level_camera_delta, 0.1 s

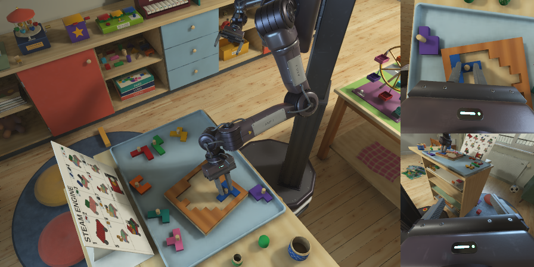R 94 909 1423, -39 30 -87, -92 -23 33, 110. L 46 982 617, 24 88 -41, -86 0 -51, 28. Base. Camera 1036, -4 74 67, 100 5 0

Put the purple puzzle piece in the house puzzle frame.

R500500500500500500500 L501484500500500500500 B500500500
